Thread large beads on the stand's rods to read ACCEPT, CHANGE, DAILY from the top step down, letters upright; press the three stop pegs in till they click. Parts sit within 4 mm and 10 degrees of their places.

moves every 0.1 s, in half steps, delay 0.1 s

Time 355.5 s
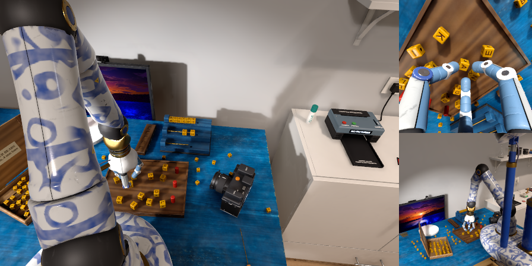C543 R446669377497600508483491598025t500480646i518511647m482511647e444531340

R500524500500498500500
R500514500
R500506500
hold
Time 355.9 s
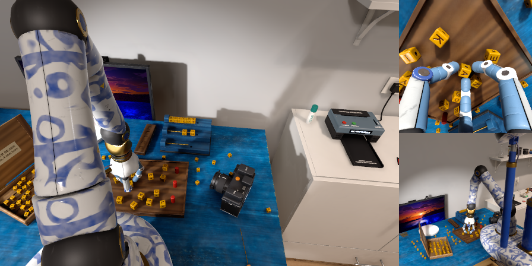C543 R446674376497600508482492598025t500480646i518511647m482511647e446535345

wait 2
Rt500505500i496497500m504497500
hold
Rt500505500i496497500m505497500
Rt500501500i498499499m502499499
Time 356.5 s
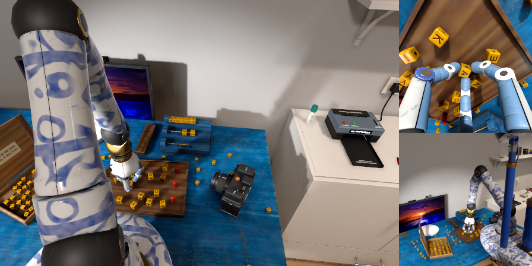C543 R446674377497600508482491598020t500483647i516509647m484509647e446535345

Rt500503498i494497497m506497497
hold
R500496500t500504498
R500486500m505498498
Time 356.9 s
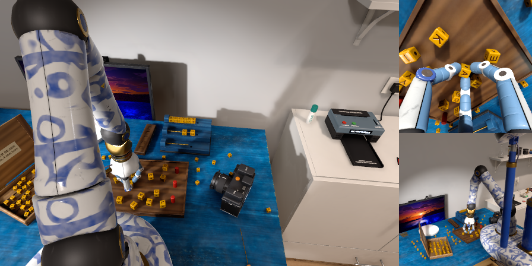C543 R446674377497600508482491598018t500483646i515509647m485508647e446535345

R504462502t500503499
R508430506500502500500
R523414520500504500500
R548416543500510500500
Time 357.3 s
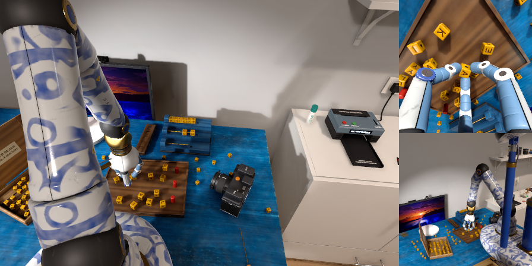C543 R447665377497600508482491598018t500484646i515509647m485508647e444529338

R572438565499514498500e509492492
R588468577499516498500e515516529
R595490582499518498500e523532551
R599498584500520500500e530540559
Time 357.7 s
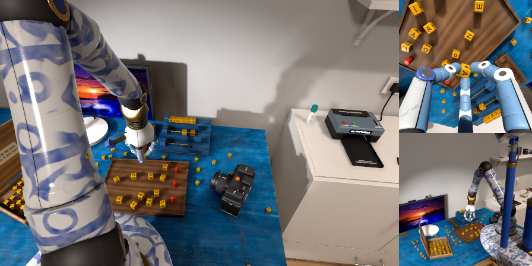C543 R461652390498600508491492599018t500484646i515509647m485508647e447527335

R596500584502518499500
R596500584502518499500
R596506584502518499500
R596514584502518499500
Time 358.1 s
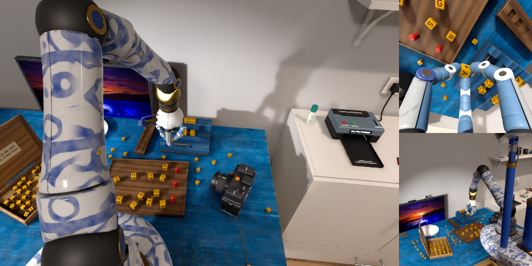C543 R483651408499600508506492600018t500484646i515509647m485508647e454537349

R592522579503518500500
R585528574503516500500
R566524559503512500500
R538514536504508499500
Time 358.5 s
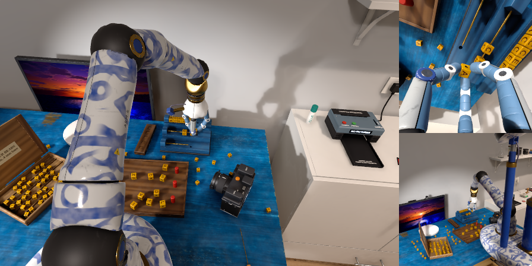C543 R504655426500600507519493598018t500484646i515509647m485508647e466554361

R516504515
R505500506502502499500
hold
hold
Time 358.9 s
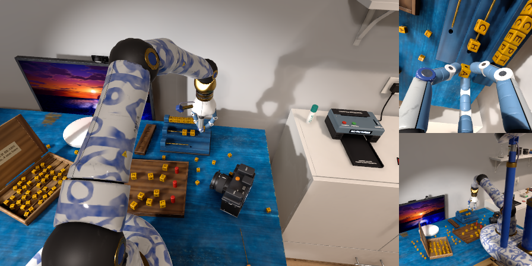C543 R509657431501600508523492597018t500484646i515509647m485508647e470559364

hold
R497504500
R498510501
R497520503
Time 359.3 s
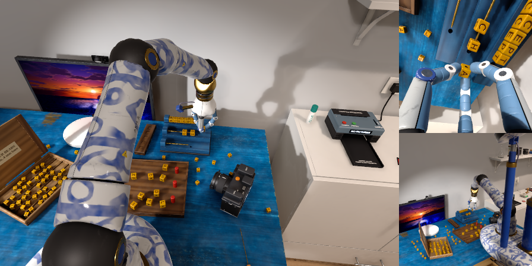C543 R509657431501600509523492597018t500484646i515509647m485508647e470559364

R495528504499502498500
R497526503
R496520501
R493510501
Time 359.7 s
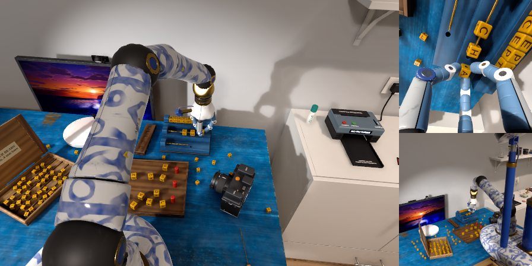C543 R508663432502600508524492597018t500484646i515509647m485508647e469563366

R490502501
R484498500
R480498501
R477500501
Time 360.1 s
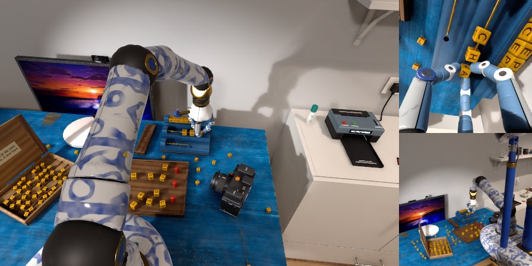C543 R506664432502600508523492597018t500484646i515509647m485508647e468563366

R480500501
R480498501
R480498501
R486500502
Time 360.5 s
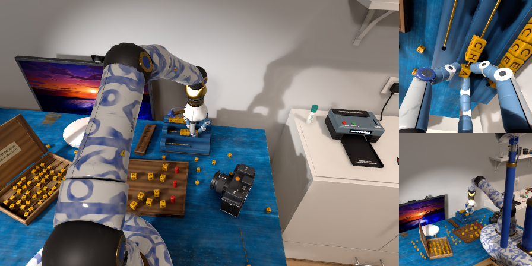C543 R501664432502600508524492597018t500484646i515509647m485508647e465562366

R491500502
Ri495496498m505499498
R499500498
hold
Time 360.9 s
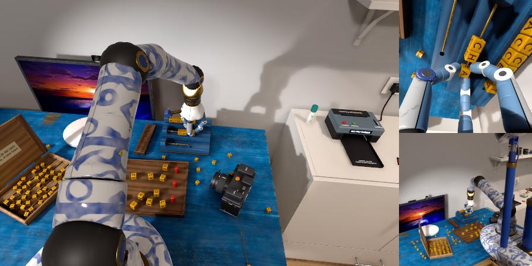C543 R499664433502600508523492597018t500483646i515508647m485508647e464562366

hold
Rt500502499i496498498m504499498
Rt500501499i499499499m501499499
Rt500499500i501500500m499500500
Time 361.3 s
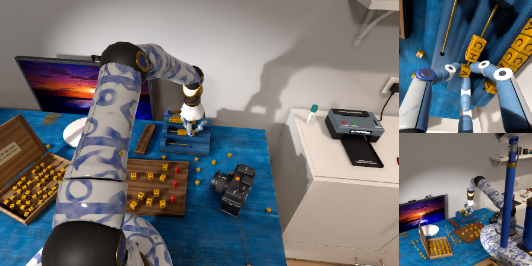C543 R499664432502600508523492597019t500483646i516508647m486509647e464562366

Rt500499500i501501500m499501500
Rt500498500i502501500m498501500
Rt500497500i502501500m498502500
Rt500498500m498501500
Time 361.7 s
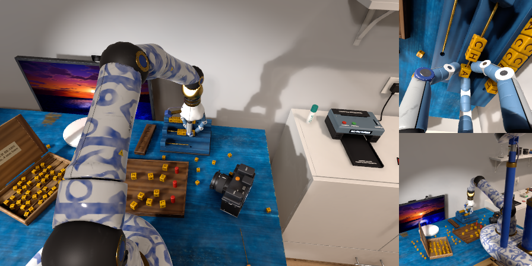C543 R499664432502600508523492597022t500482646i518509647m484510647e464562366

Ri501501500
R500498500i500501500
R500490500t500499500e492498499
R499478498
R491460492
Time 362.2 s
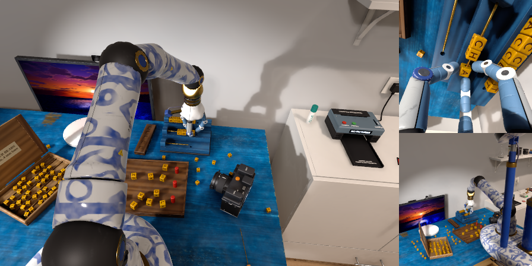C543 R499663432502600508524492597026t500480646i518510647m482510647e463562366

R480450480500498500500
R456462458500494500500
R432482437500490500500
R418492426500490500500
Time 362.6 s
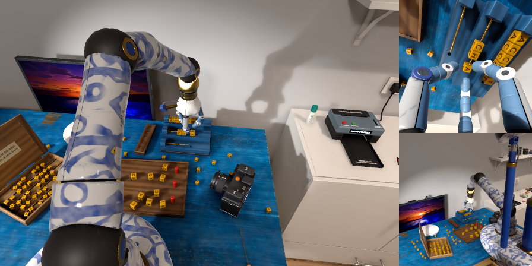C543 R494655427501600509522491597026t500479646i518511647m482510647e459552361

R412498420498490501500
R411508415497488500500
R410520414497488500500
R409538415498488501500
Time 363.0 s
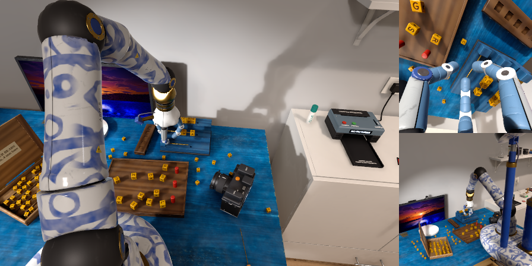C543 R475655410501600509513491599026t500479646i518511647m482510647e449539349

R413552417498488501500e466488479
R419548422498490501500e469494485
R428536432500492500500e477494486
R452520454500494500500e485496489
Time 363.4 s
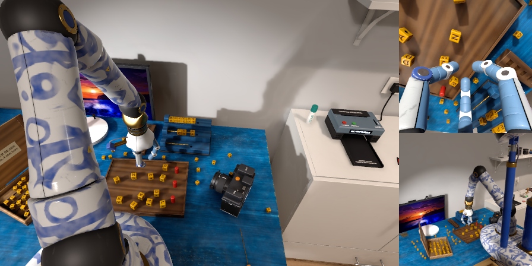C543 R455665392500600509505491599026t500479646i518511647m482510647e442535344

R475508477e492498494
R491502492e497498497
hold
hold
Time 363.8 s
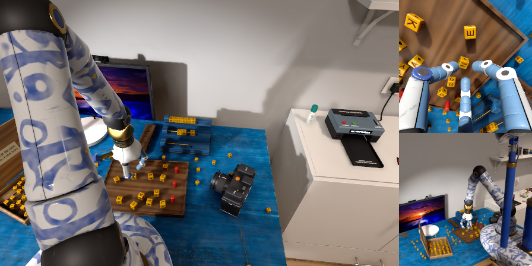C543 R448668385500600509502491600026t500479646i518511647m482510647e439534342

hold
R500504500
R500510500498498501500
R500522500
R502530499501500502500
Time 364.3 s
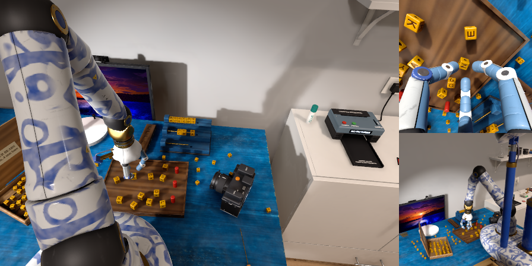C543 R448669385499600508501492600026t500479646i518511647m482510647e440535343

R499524498
R500514500
hold
hold
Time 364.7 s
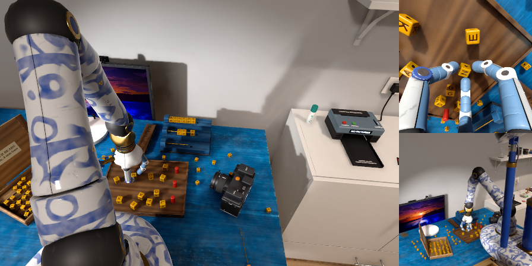C543 R448674385499600509501491600026t500479646i518511647m482510647e442538347

hold
Rt500502500i496498499m502498500
Rt500504500i495497499m504497500
Rt500504500i495497500m504497500
Rt500504500i496498500m505498500
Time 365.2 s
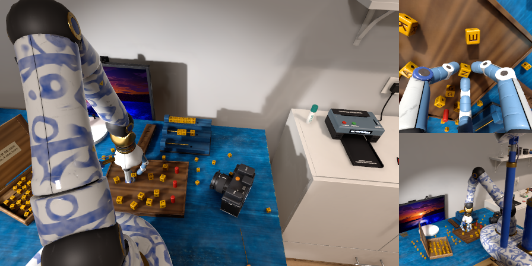C543 R448674385498600509502491600022t500481646i516509647m484509647e442538347

Rt500502499i497498498m503499498
Rt500503498i495497497m506497497
Rm505497497
R500492500
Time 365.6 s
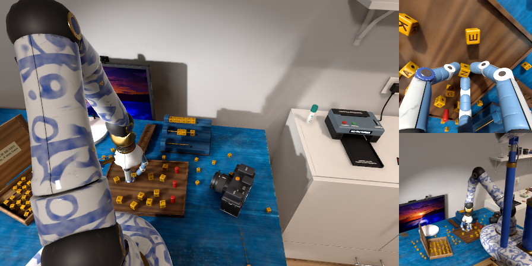C543 R448674385498600509502491600019t500482646i515508647m485508647e442538347

R502478499m504498498
R504452502
R511428509
R532420525499504498500
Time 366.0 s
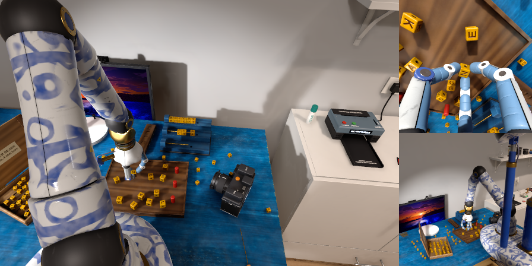C543 R448668385498600509501491600019t500482646i515508647m485508647e441534343

R556428544499506498500e505480478
R578452560500508500500
R588478569500510500500
R594494572500510500500
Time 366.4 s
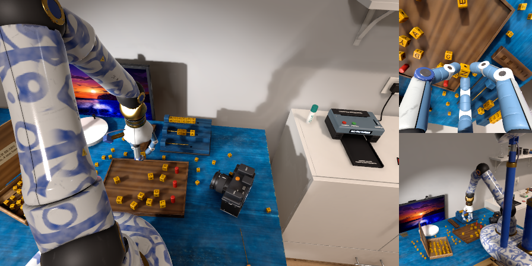C543 R460653394499600509506491599019t500482646i515508647m485508646e443530338

R595500574500510500500
R595500571502510499500
R595502571502510499500
R595508571502510499500
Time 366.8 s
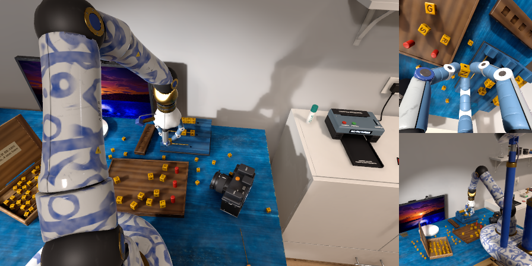C543 R481652410499600508513492599019t500482646i515508647m485508646e452538350

R593514571502510499500
R586518566503510500500e548568546
R575520557503510500500
R551514538
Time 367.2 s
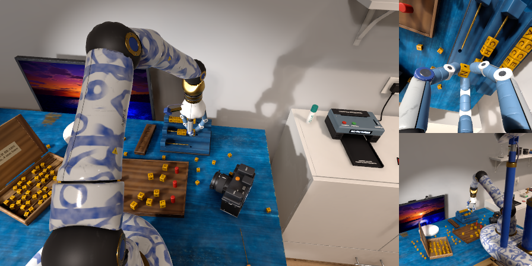C543 R501655425500600508521492598019t500482646i515508647m485508646e464552361

R525506520
hold
hold
R500500500502502499500
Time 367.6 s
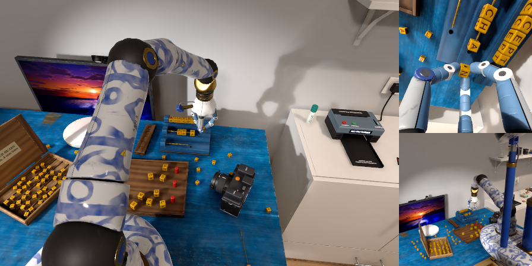C543 R509657431500600508523492597019t500482646i515508647m485508646e469559364

hold
hold
R498502501
R497508503
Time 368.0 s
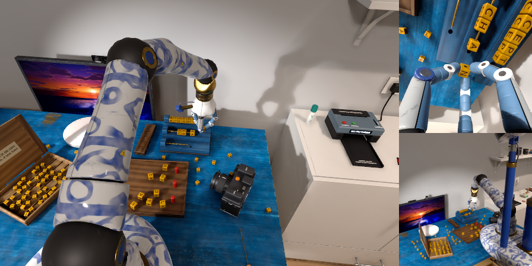C543 R509657431501600509524491597019t500482646i515508647m485508646e469559364

R495520504500502500500
R494528505499504498500
R495528504
R497520503
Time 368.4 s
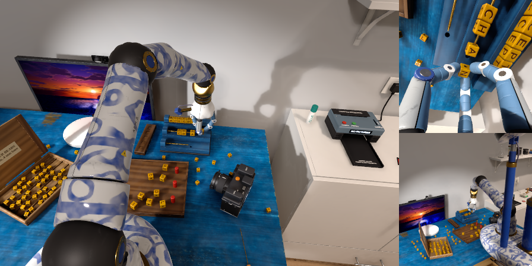C543 R508662432502600508525492596019t500482646i515508647m485508646e468562365

R496510501
R490504501
R484500500
R482498500
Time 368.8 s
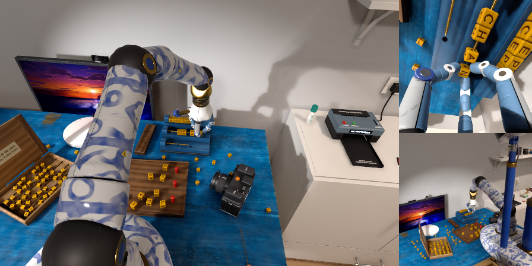C543 R506664432502600508525491596019t500482646i515508647m485508646e468563366

R480498501
R479500503
R479500503
R481498503
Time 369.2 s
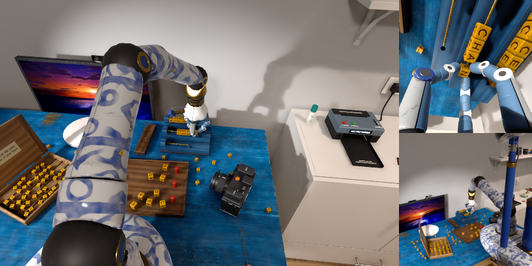C543 R502664432502600508526491596019t500482646i515508647m485508646e465563366

R487498500
R492500499
hold
Ri494497497m504499498
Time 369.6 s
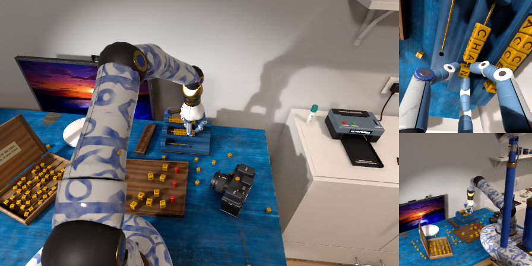C543 R499664433502600508525491596019t500482646i515508647m485508646e463562366

hold
hold
Rt500501500i497499499m502499500
Rt500499500i500500501m501500500
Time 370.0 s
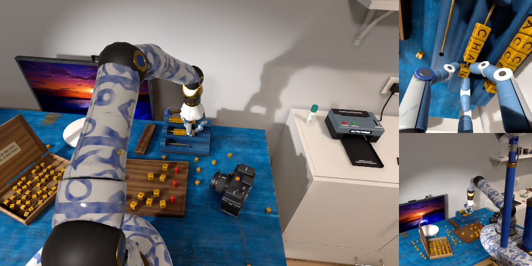C543 R499664433502600508526491596019t500482646i514508646m485508646e463562366

Ri501501500m499500500
Rt500498500i502501500m499501500
hold
hold
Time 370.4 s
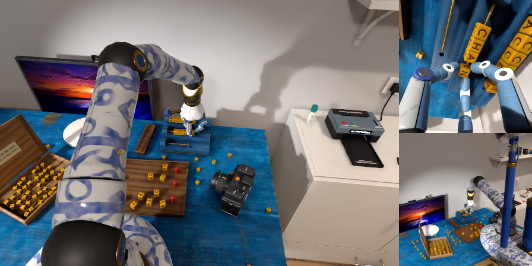C543 R499664433502600508526491596022t500480646i516509647m484509647e463562366

R500494500i502501500m499501500
R500486500
R499480498500498500500
R496474495500494500500
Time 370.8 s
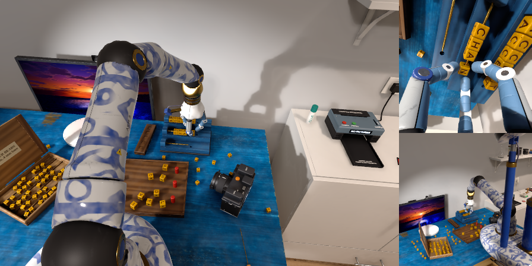C543 R499662433502600508525491596025t500480646i518510647m483510647e463561366

R486476481499478498500
R472488461496456498500
R459496446496436498500
R450498435496422501500e490448467
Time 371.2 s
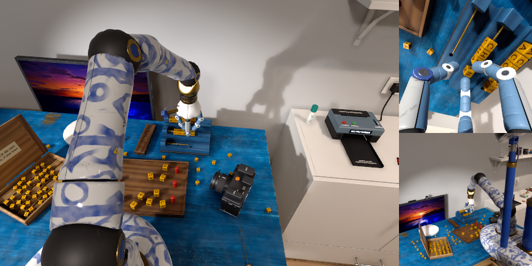C543 R494658426501600507501493600025t500480646i518510647m483510647e462555362

R446498428496416501500
R445498426496414501500
R446500428496414501500
R447502427497414503500
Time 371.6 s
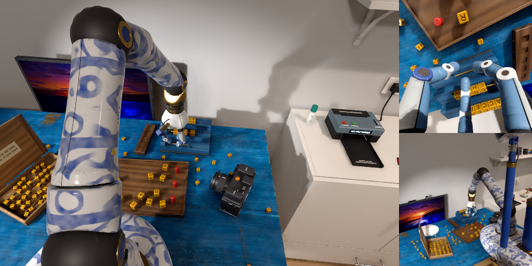C543 R482658411497600504441495581025t500480646i518510647m483510647e460543354

R446510425498414504500
R447524427498414504500
R448534431498418504500
R451536437500424506500
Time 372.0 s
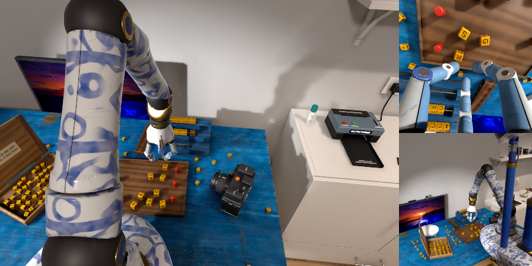C543 R470662394494600501404494527025t500480646i518510647m483510647e463535347

R463526450500440506500
R480512470500464503500e500500500
R491504487498484501500
hold
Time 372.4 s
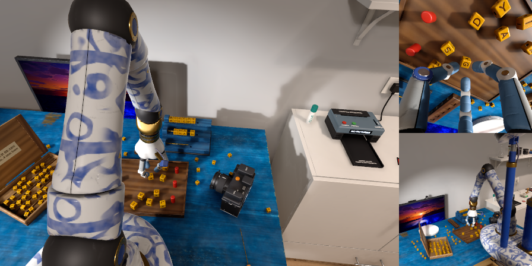C543 R463667385492600498401492489025t500480646i518510647m483510647e465535346

R500500500
hold
hold
R500504500501498502500
R500510500503496500500
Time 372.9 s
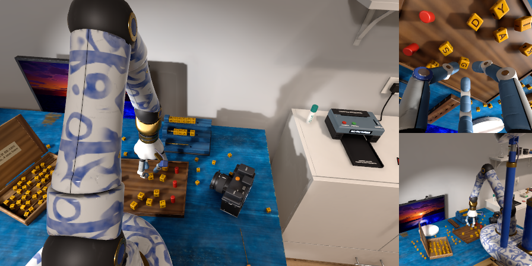C543 R463667385492600497401491488025t500480646i518510647m483510647e465535346

R500520500502496499500
R499528498
R500526500
R500514500
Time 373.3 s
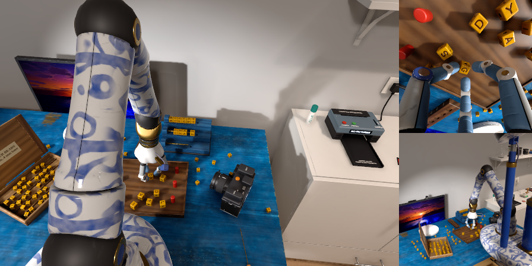C543 R463672385492600498401492486025t500480646i518510647m483510647e466537349

R500506500
hold
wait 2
Rt500505500i495497500m505497500
hold
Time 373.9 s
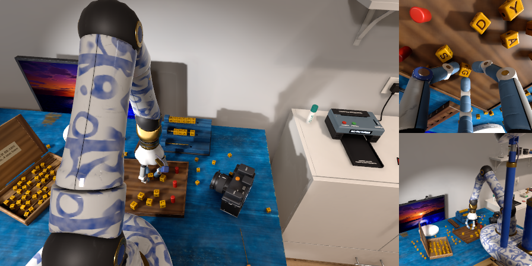C543 R463674385492600498401492486025t500480646i518510647m483510647e466539350

Ri495497500m505497500
Rt500501499i497498498m503499498
Rt500504498i494497496m506497496
hold
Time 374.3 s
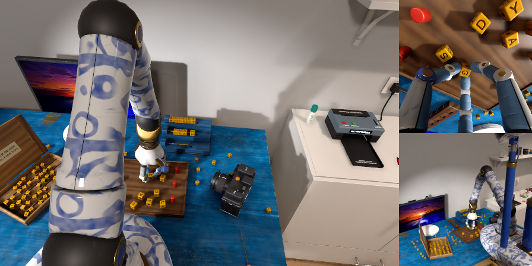C543 R463674385492600498401492486019t500483647i516509648m485508648e466539350

R500494500
R500484500i495497498m505498498
R501462502500502500500
R507434505500506500500
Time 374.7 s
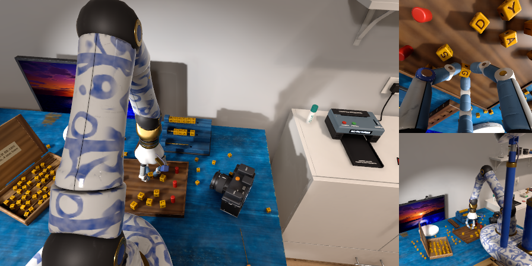C543 R463672385492600498401492486018t500483646i515509646m486508646e466538349

R517424517499520498500
R534432537497544497500
R551454553497564497500
R563480564499578496500
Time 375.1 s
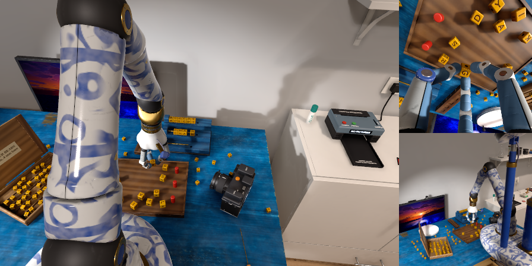C543 R467657389493600499400493504018t500483646i516509647m486508646e464530341

R568496570499584496500
R570502572499586496500e493538541
R571502571502588496500e492542543
R568500570503588497500
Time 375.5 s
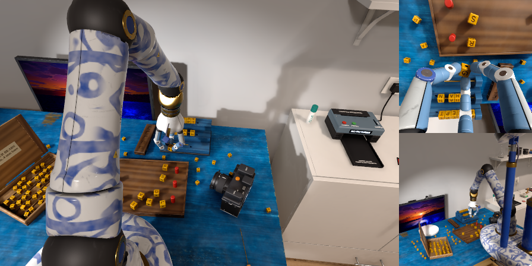C543 R482655404495600501422495562018t500483646i516509647m486508646e464536348

R568502570503586497500
R571504571504586499500
R566506567504584499500
R562510563504578499500
